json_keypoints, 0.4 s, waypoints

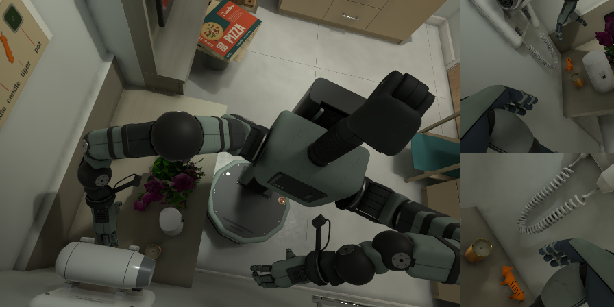R 426 -409 228, -1 1 -100, 89 45 0, 81, tips 12 -15 101, 18 94 102, 3 94 103, -11 94 100. L 339 -1 357, -11 -13 -99, -77 64 0, 81, tips 13 10 103, 18 -89 104, 3 -89 105, -11 -90 102. Base. Camera 391 -196 1007, -37 -2 -93, -42 90 14
{"right": {"points": [427.1, -410.1, 348.0, 381.5, -431.4, 228.0, 471.4, -386.3, 228.0], "thumb": [12.4, -15.2, 100.7], "index": [17.6, 93.6, 101.5], "middle": [3.3, 94.3, 103.1], "ring": [-10.7, 94.3, 99.9]}, "left": {"points": [351.7, 14.8, 474.9, 300.3, 31.0, 356.5, 377.4, -33.6, 356.8], "thumb": [12.6, 10.3, 103.3], "index": [17.7, -89.0, 104.3], "middle": [3.4, -89.5, 105.3], "ring": [-10.6, -90.1, 102.1]}, "base": [0.0, 0.0, 0.000]}

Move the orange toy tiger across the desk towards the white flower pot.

{"right": {"points": [526.6, -418.3, 217.6, 477.2, -431.1, 97.9, 574.1, -403.7, 97.3], "thumb": [12.7, -15.4, 100.4], "index": [17.5, 94.2, 101.7], "middle": [3.3, 94.3, 103.0], "ring": [-10.7, 95.0, 100.2]}, "left": {"points": [351.2, 14.7, 475.0, 299.7, 30.9, 356.6, 376.7, -33.8, 357.0]}, "base": [-0.1, 0.0, 0.000]}
